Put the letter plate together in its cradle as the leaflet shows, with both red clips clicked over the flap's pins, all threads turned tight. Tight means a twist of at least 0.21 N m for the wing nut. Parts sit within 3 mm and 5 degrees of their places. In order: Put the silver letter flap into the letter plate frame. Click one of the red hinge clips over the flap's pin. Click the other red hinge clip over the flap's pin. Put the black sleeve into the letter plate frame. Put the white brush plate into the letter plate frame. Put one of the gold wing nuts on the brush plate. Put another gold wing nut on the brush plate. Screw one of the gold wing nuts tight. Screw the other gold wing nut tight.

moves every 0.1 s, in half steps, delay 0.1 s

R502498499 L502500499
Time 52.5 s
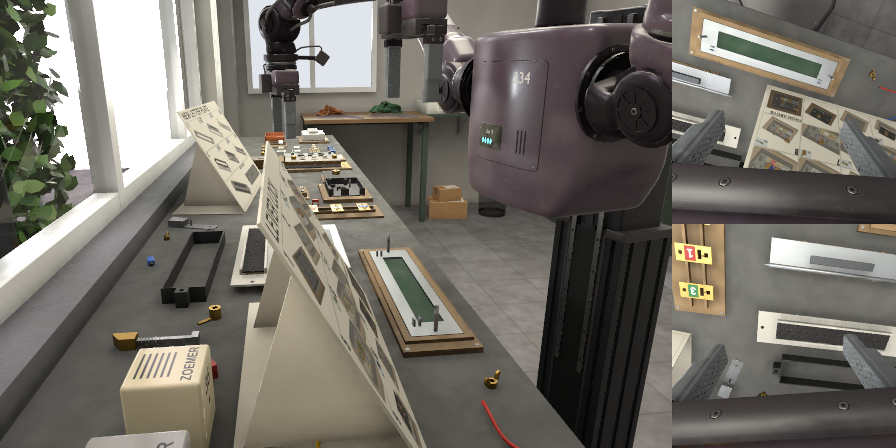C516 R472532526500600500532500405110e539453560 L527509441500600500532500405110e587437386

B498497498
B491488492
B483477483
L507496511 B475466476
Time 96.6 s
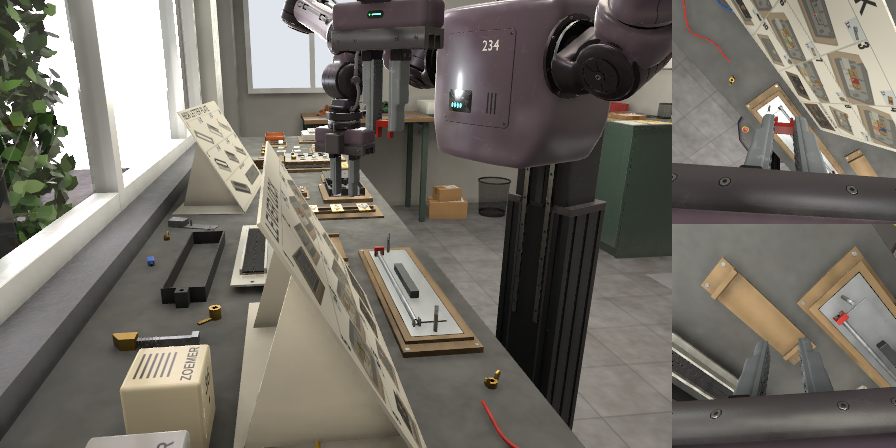C516 R504559500500600500583500444027e484466567 L514514396500600500418500557017e590440396

hold
hold
hold
L507512506500498500500
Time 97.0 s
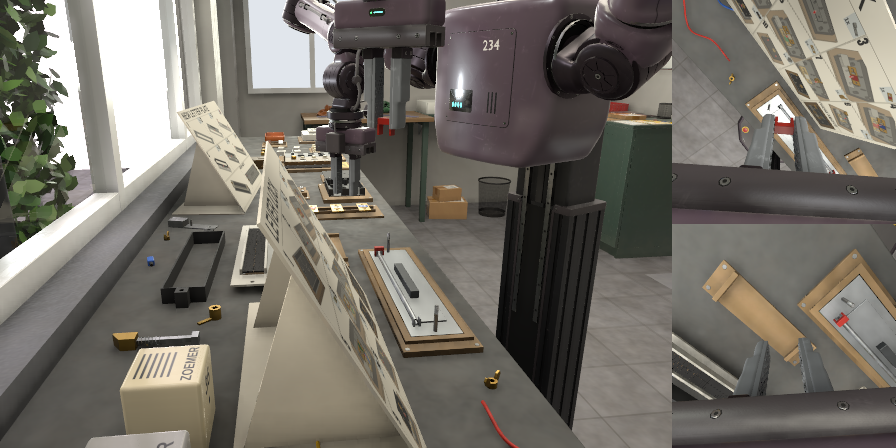C516 R504559501500600500583500444027e484466568 L514514397500600499418500557017e590440396

L512530514500494500500
L520560523500484500500
L526584531500474500500
L529602536500462500500e499544462
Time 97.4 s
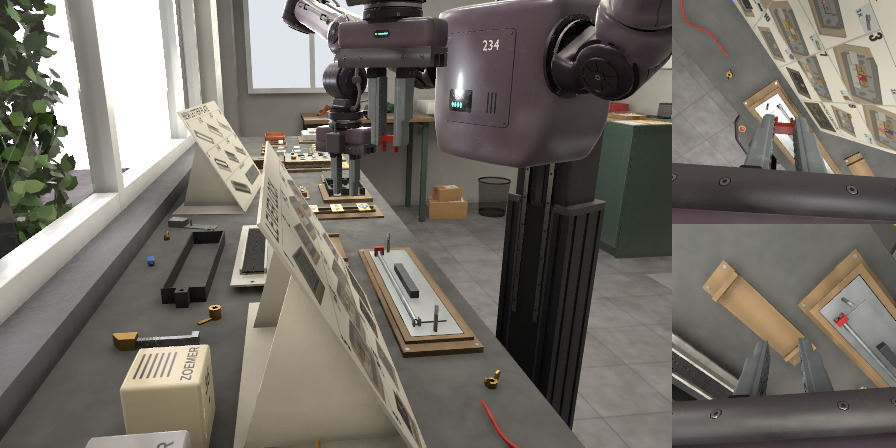C516 R504559501500600500583499444027e484466568 L516521399500600499414501551017e591443393

L532610541501454502500e494546465
L533612543501450502500e487548467
L532610541499450502500e478552470
L530612538500454500500e470568468
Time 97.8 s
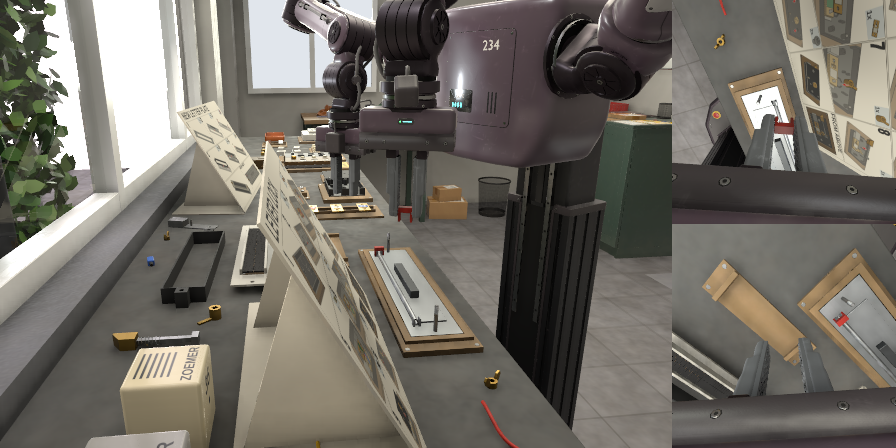C516 R504559500500600500583500444027e484466568 L523545408500600500402500521017e590453385

L527610535502460501500e467570471
L520598525500472500500e467566478
L512580514499484502500e474558484
L508556507
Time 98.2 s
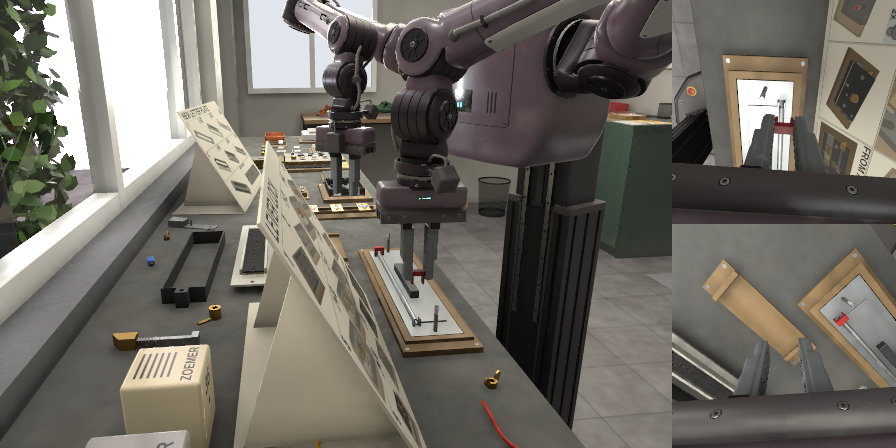C516 R504559500500600500583500444027e484466568 L528569415500600500400500492017e584468379

L503534503500498500500
L502514501
hold
L502498501
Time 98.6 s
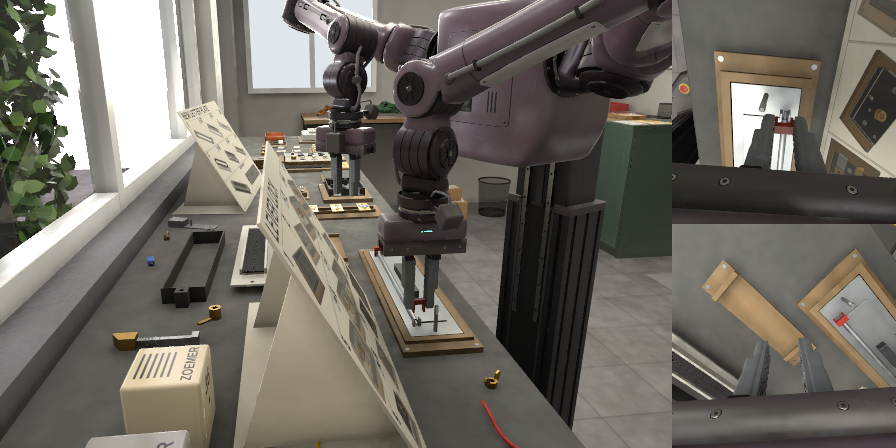C516 R504559500500600500583500444027e484466567 L529578416500600500401500489017e581473377

hold
hold
L499506502
L499512502502502501500e497518497
L500516500e500526494
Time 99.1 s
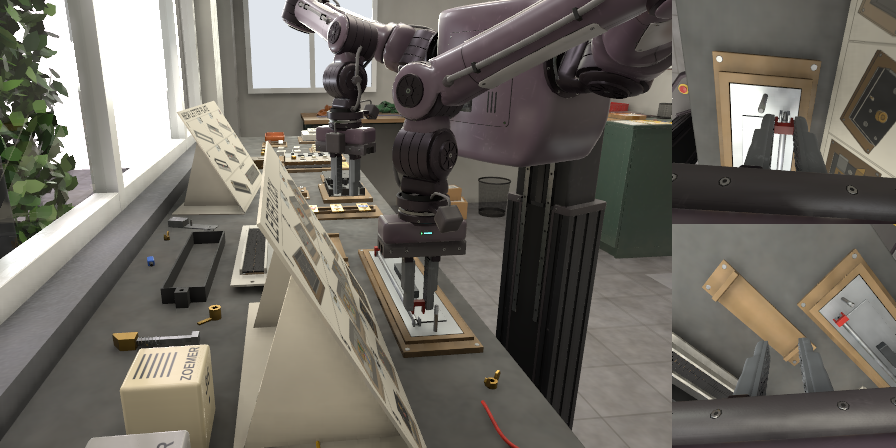C516 R504559501500600500583500444027e484466567 L528580416500600500401500489017e580473378

L502516501e497524495
L502516501
L502516501
L501510502
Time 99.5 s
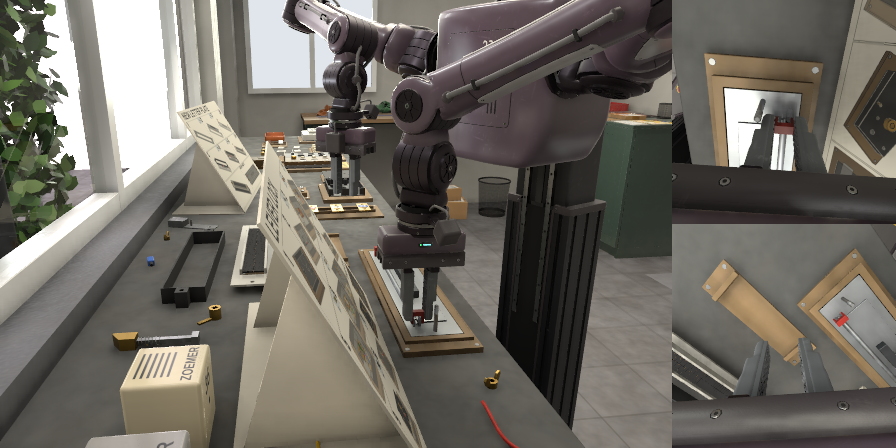C516 R504559500500600500583500444027e484466568 L528583416500600501401500490017e580478376

hold
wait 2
L501502502
L501508502
L501514502
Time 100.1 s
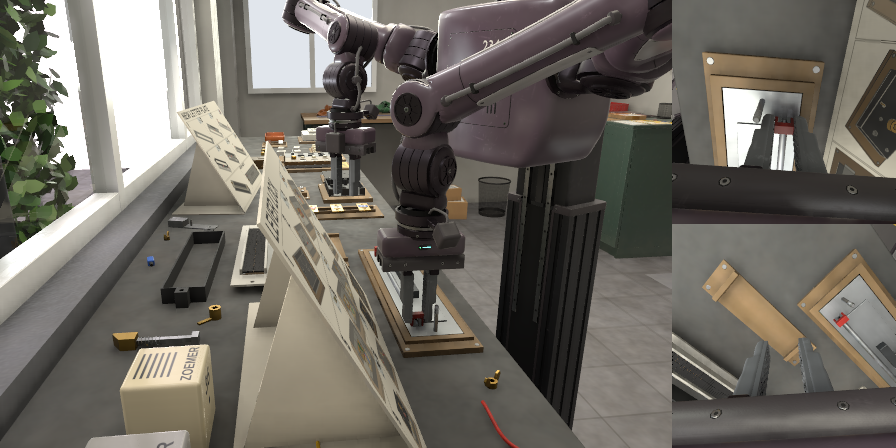C516 R504559501500600500583500444027e484466568 L528584416500600500401500489017e580479376

L502520501
L502524501e492522500
L502524501e494522498
L502520501e496518499
